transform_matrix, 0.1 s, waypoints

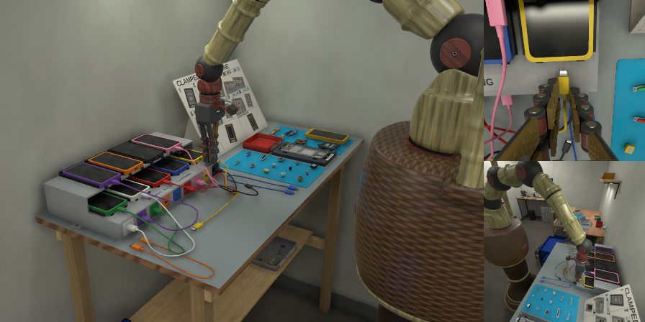R 717 -149 75, -1 0 -100, -1 -100 0, 11. Base. Camera -38 994 662, 45 -80 -40, -87 -50 1
matrix: 1.000 -0.009 -0.014 0.717 -0.009 -1.000 -0.001 -0.149 -0.014 0.002 -1.000 0.075; gripper: 0.011
base: 0.000 0.000 0.000

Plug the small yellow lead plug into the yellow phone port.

matrix: 1.000 -0.004 -0.005 0.723 -0.004 -1.000 -0.003 -0.147 -0.005 0.003 -1.000 0.070; gripper: 0.000
